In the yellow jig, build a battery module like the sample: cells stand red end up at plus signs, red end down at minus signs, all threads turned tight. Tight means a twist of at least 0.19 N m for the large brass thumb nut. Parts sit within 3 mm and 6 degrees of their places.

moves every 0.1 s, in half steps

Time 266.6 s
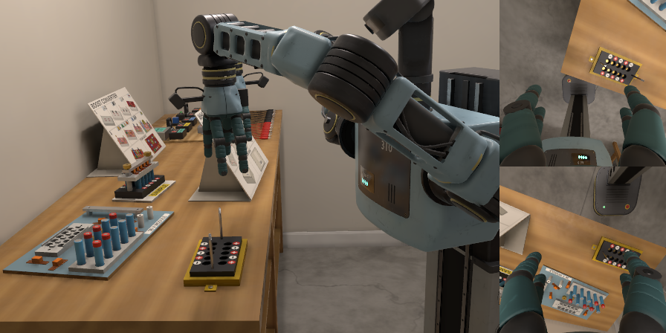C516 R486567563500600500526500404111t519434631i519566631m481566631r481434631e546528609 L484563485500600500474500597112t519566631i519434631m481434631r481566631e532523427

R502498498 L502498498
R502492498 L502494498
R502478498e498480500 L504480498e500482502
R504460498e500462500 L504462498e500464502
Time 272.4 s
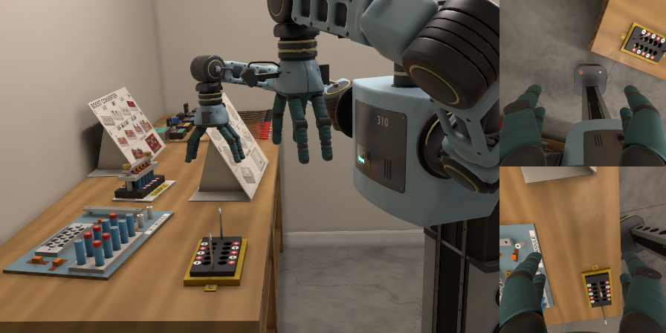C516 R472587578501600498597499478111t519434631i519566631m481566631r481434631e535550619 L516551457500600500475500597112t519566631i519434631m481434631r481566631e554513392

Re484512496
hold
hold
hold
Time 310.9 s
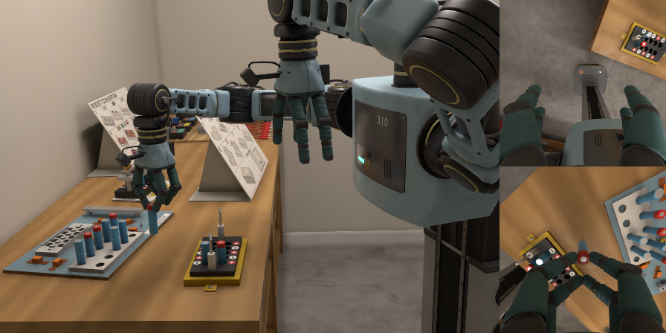C516 R448594518498600500418498557013t519487630i519516631m481506628r481493628e490554581 L517551456500600500475500597112t519566631i519434631m481434631r481566631e554513392

R637502500502412496500e525500549
R615514500500426496500
R591520498500442496500
R559516498500462496500
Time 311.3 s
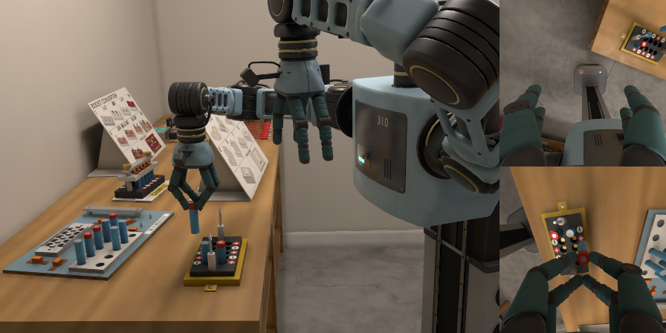C516 R467595518498600500402498518013t519487630i519516631m481506628r481493628e494555589 L517551456500600500475500597112t519566631i519434631m481434631r481566631e554513392

R532510499
hold
hold
hold
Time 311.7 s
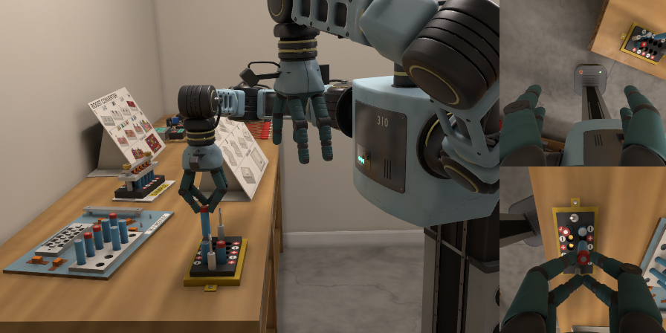C516 R471597518500600500400500509013t519487630i519516631m481506628r481493628e495555590 L516551456500600500475500597112t519566631i519434631m481434631r481566631e554513392

hold
R502516498
R500536498
R500562498
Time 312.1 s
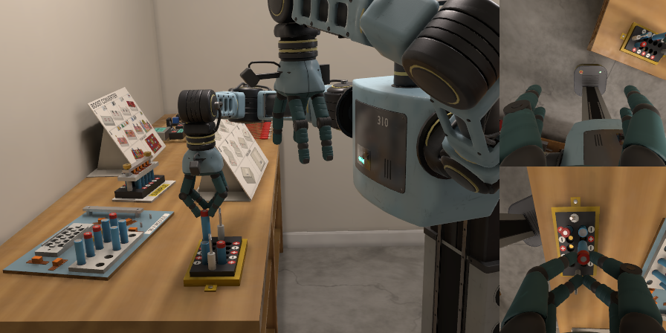C516 R471600518500600500400500509013t519487630i519516631m481506628r481493628e495556589 L517551456500600500475500597112t519566631i519434631m481434631r481566631e554513392

R500576498
R502570500
R504554500
R504540500
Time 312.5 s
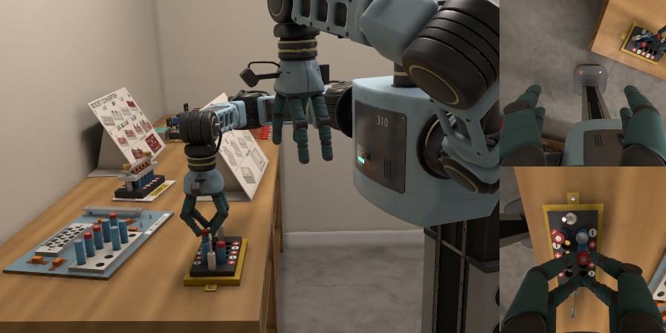C516 R470611518500600500400500509013t519487630i519516631m481506628r481493628e495560590 L516551456500600500475500597112t519566631i519434631m481434631r481566631e554513392

R506532499
R504522498
hold
hold
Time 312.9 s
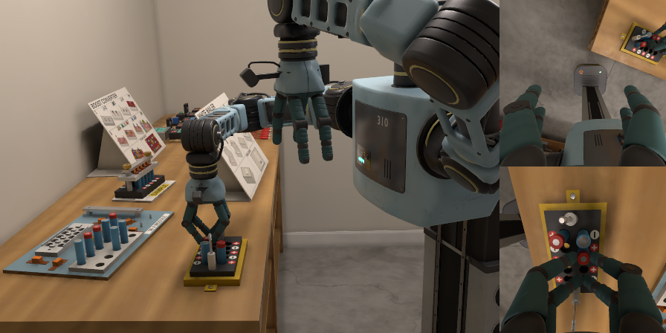C516 R471614518500600500400500509012t519487630i519516631m481506628r481493628e495562590 L517551456500600500475500597112t519566631i519434631m481434631r481566631e554513392

R502500500
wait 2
Rt500505499i500491497m500497499r500503499
R502498500t500501500i500501500m500499500r500499500
Rt500498500i500502500m500502500r500498500
R502494500t500496500i500504500m500504500r500496500
R502476500t500491500i500508500m500512501r500490501
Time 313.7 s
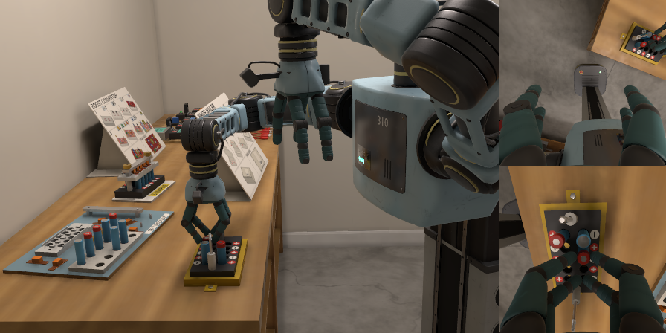C516 R471614518500600500400500509019t519483631i519519631m481508628r481490628e495562590 L517551456500600500475500597112t519566631i519434631m481434631r481566631e554513392

R498458502t500491500i500508500m500514502r500488502
R483448512500508500500t500494500i500504500m500512502r500489502
R459450528500518500500t500498500m500508502r500492502
R431456547500528500500
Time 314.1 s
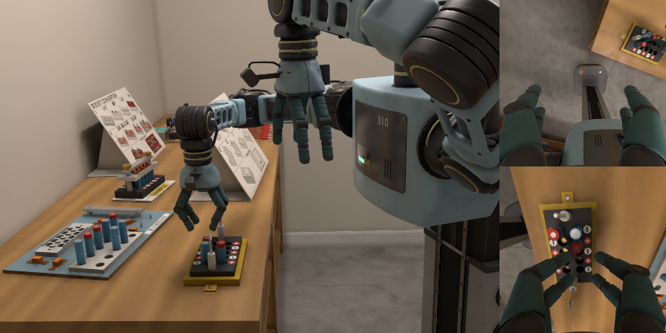C516 R467606520500600500401500514032t519476631i519525631m481522630r481478630e495560590 L517551456500600500475500597112t519566631i519434631m481434631r481566631e554513392

R407464561500538500500m500503501
R388474573500544500500
R377484579500548502500r500499500
R371494583500552502500
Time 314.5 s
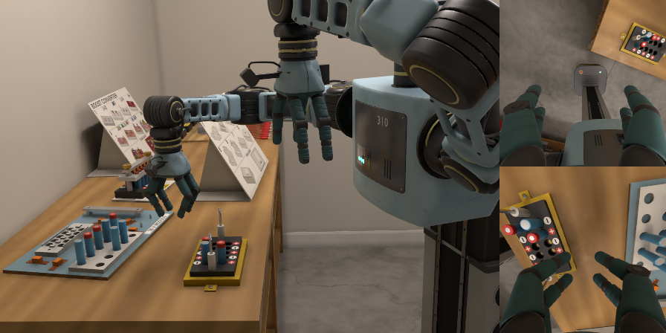C516 R449603531501600500407501537032t519476631i519525631m481523631r481477631e496558591 L516551456500600500475500597112t519566631i519434631m481434631r481566631e554513392

R369504583500552502500
R373514579502550502500
R384526574502546502500
R403532562502540504500
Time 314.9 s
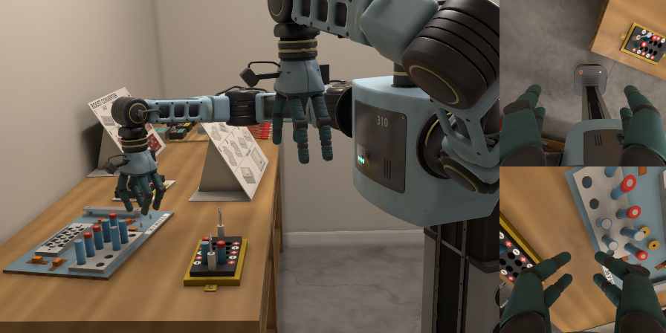C516 R429605544501600499421502561032t519476631i519525631m481524631r481476631e493558587 L516551456500600500475500597112t519566631i519434631m481434631r481566631e554513392

R422534548502532504500
R452526531502520504500
hold
R493506505502504502500
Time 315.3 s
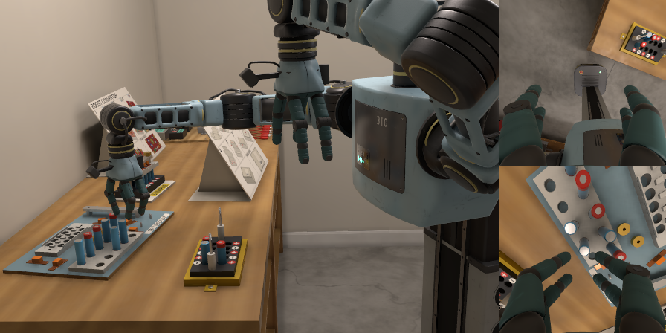C516 R421609549500600499428501569032t519476631i519525631m481524631r481476631e490559582 L516551456500600500475500597112t519566631i519434631m481434631r481566631e554513392

hold
hold
hold
R498518498t500511500i500489500m500490500r500511500
R498536498t500503499i500496499m500495499r500504499
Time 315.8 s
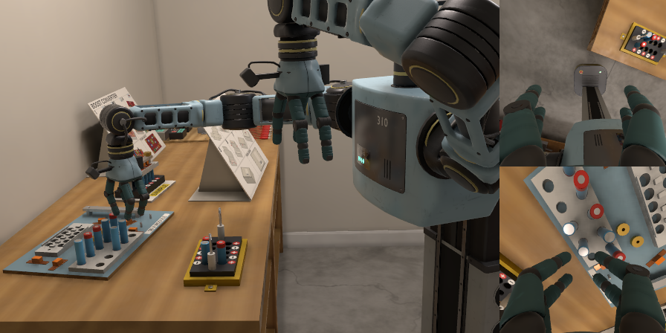C516 R421610549500600500428500570028t519478631i519523631m481522631r481478631e490559581 L517551456500600500475500597112t519566631i519434631m481434631r481566631e554513392

R498536498t500503500i500497500m500496500r500503500
Rt500504500i500495500m500495500r500504500
Rt500504501i500496501r500503501
Rt500504500i500496500r500504500
